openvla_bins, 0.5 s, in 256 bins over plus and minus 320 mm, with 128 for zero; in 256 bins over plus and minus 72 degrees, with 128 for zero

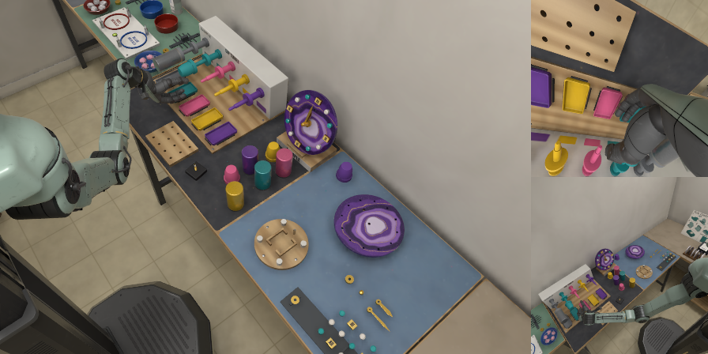R -308 -330 1562, 87 -24 44, -33 38 86, 59, tips 19 17 148, 31 95 150, 8 95 150, -13 48 79. Base. Camera 1210, 1 -57 -82

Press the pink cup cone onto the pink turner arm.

151 163 106 141 112 179 131 128 128 128 128 128 128 128 128 128 128 128 128 128 128 128
